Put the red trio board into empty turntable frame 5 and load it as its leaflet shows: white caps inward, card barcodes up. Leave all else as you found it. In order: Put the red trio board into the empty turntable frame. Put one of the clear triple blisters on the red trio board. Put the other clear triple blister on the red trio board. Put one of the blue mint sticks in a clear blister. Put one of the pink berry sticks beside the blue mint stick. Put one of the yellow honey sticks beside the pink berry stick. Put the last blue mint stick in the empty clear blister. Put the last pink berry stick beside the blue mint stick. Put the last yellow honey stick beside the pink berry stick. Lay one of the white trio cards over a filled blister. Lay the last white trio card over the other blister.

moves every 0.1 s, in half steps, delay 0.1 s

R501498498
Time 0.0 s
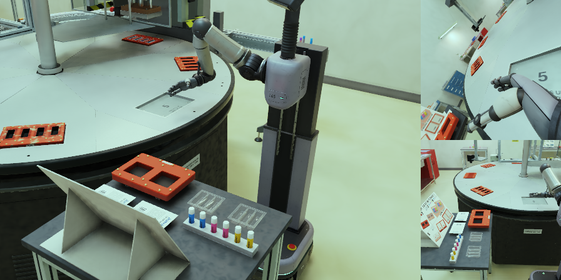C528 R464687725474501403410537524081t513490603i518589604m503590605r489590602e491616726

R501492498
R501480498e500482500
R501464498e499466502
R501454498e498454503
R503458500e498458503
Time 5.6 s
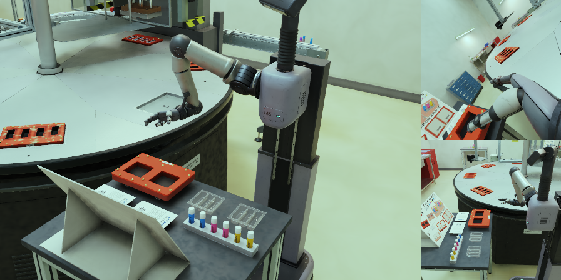C528 R450694639471507405405513530081t513489603i520589604m505590605r491534555e471621661

R508546412524518515500e482550504
R510542413526522512500e484552505
R512538414528524509500
R515532416529526504500
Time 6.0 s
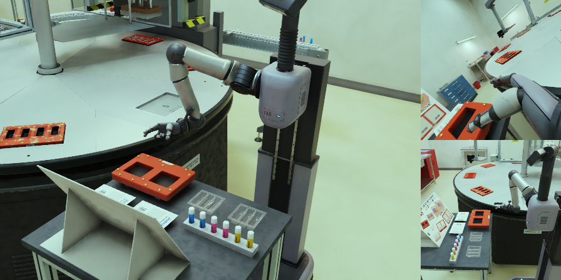C528 R450702625460515410408500540081t513489603i520589604m505590605r491534555e468630662

R515526419533524499500e488548509
R516518425535524493500e492548514
R514510431536522489500e494542518
R514504438536520485500e495540524
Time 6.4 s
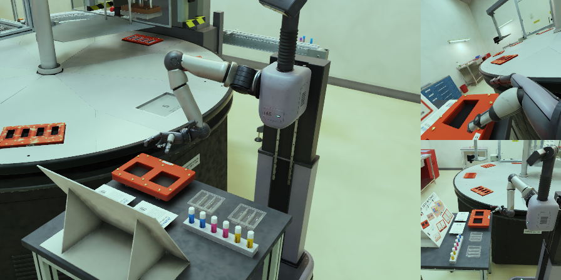C528 R452707613448530420415492552081t513489603i520589604m505590605r491534555e467637663

R512498444536518482500e496536522
R511490451537514477500e500536527
R511484456536510475500e501530526
R510478463533506472500e503528530
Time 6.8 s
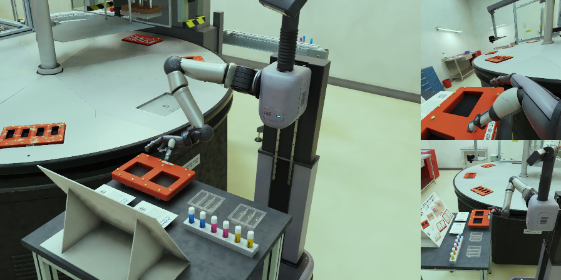C528 R453708605445550434420489559081t513489603i520589604m505590605r491534555e466643667

R510474470530504473500e502524531
R508470476528500473500e503522532
R507468480525496474500e505518531
R506466485522494474500e505514531
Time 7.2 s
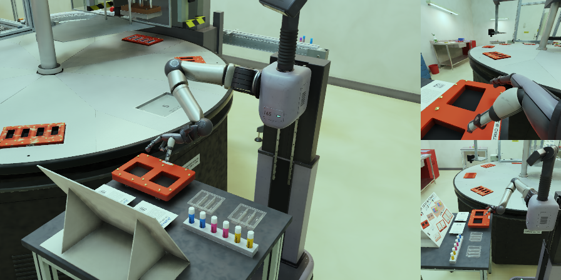C528 R455704601452568445420491559081t513489603i520589604m505590605r491534555e466646671

R508466489520492477500e504510528
R506466492516492479500e505508526
R506468495514490481500e505508524
R505470496512492484500e504506518
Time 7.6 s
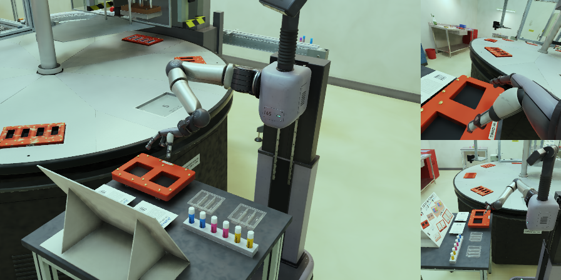C528 R456700599464579451417496555081t513489603i520589604m505590605r491534555e467648675

R504474498510492487500e504504518
R504478498507494490500e502502514
R504484498505494494500
R503490500
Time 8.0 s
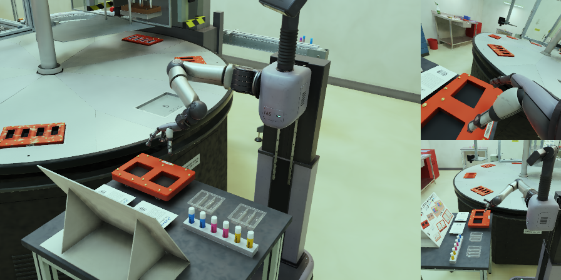C528 R457696599472584454414499552081t513489603i520589604m505590605r491534555e468648677

R503494500
hold
hold
hold
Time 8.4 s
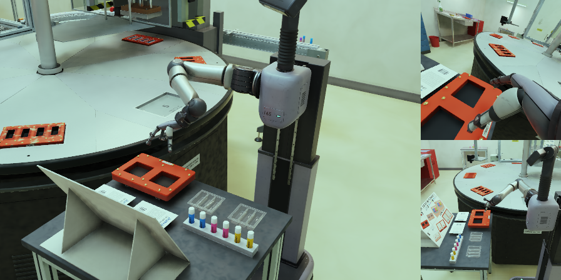C528 R457695599473585454414500551081t513489603i520589604m505590605r491534555e468648678

hold
hold
R503498500
R504498498
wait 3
R498512489505500496500t500502501i500497501m500498500
R495530474510500493500t500510501i500487501m500490500
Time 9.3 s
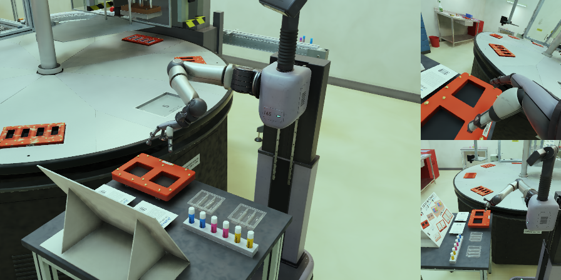C528 R457695599473585455414500551081t513490603i520588604m505589605r491534555e468648677

R487558453520500487500t500511501i500486501m500488500
R482578437526500485500t500513500i500489500m500488500
R482588437526500485500t500505501i500501500m500498500
R487588448521500488500t500518500i500493500m500492499r500500498
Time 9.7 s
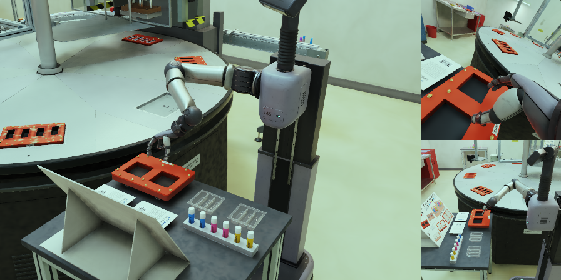C528 R455706591480592465414500551060t513503605i520575606m505577605r491534555e466647664

R494576468513500492500t500505500i500499500m500498500r500499500
R499560484t501517498i500492500m500492499r500500499
R501536496t500494499i500502499m500500501r500500501
Re498512499
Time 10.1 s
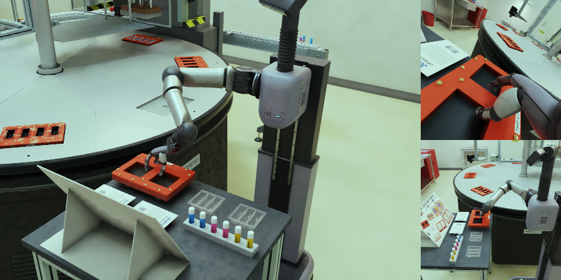C528 R454717587483594471414500551042t513516604i520570606m505571605r491534555e465649656

Rm500502500
R503500500i500501500
hold
hold
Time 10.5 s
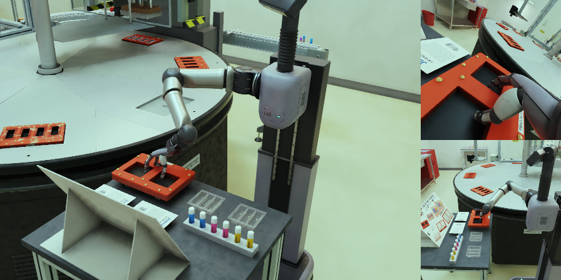C528 R454718587483594471414500551054t513506604i520573605m505573605r491534555e465650656

Rt500506500i500495500m500496500
Ri500494500m500495500
Rt500506500m500495500
Rt500505500i500495500m500495500
Rt500504500i500495500m500495500
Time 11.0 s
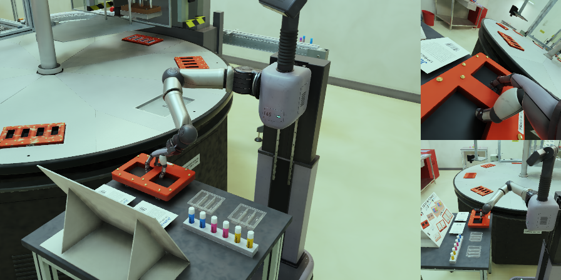C528 R454718587483594471414500551043t513512604i520568605m505568605r491534555e465650656

Rt500504500i500495500m500495500
Rt500504500i500496500m500495500
Ri500501500m500500501
Rt500503500i500501500m500501500
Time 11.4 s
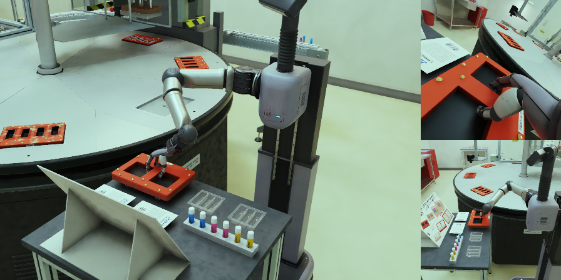C528 R454718587483594471414500551034t513517604i520563605m505563605r491534555e465650656

Rt500503500
Rt500504500
Rt500499500
Rt501512497i499493499m500493498r500500499
Rt502526492i499486498m500486496r500500497
Rt504535485i498481496m499482494
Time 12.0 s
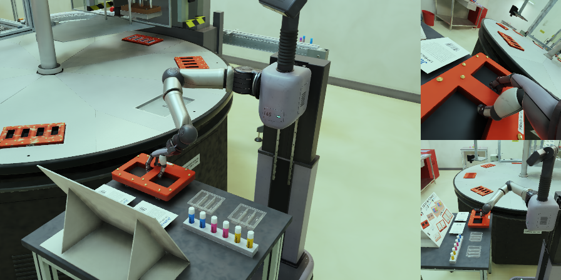C528 R454718587483594471414500551031t513520604i520563605m505563605r491534555e465650656

hold
Rt504535484i498481494m499482493r500500498
Rr500500498
Rr500500498
hold
Ri499481495r500501498
R502496501
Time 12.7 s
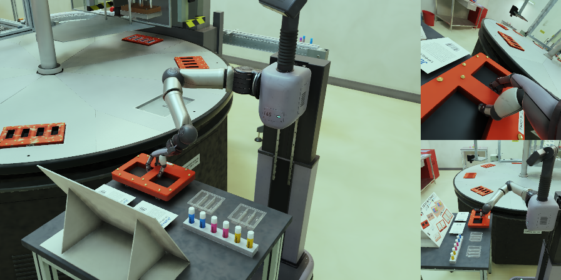C528 R454718587483594471414500551029t513521604i520562605m505562605r491535549e465650656

R502480501
R499460504r500501498
R490434520500506500500
R479416542499514502500
R463422577499526502500
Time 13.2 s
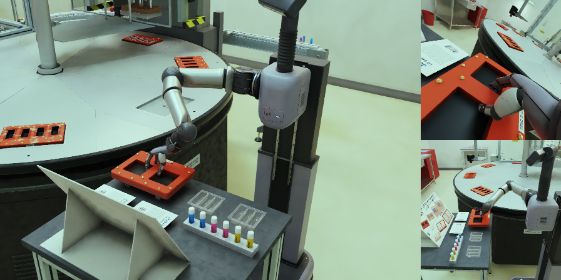C528 R453713589483594471414500552029t512521604i520562605m505562605r491536547e465648660

R445444604499534502500
R436466622500540500500
R430480630500542500500
R430486630500544500500
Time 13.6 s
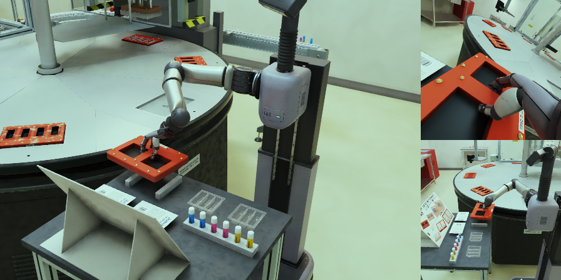C528 R444705604478594474425501566029t512521604i520562605m505562605r491536547e467648675

R431488633502544501500
R435488634502546501500
R442490639502546501500
R454490643502548501500e538520576
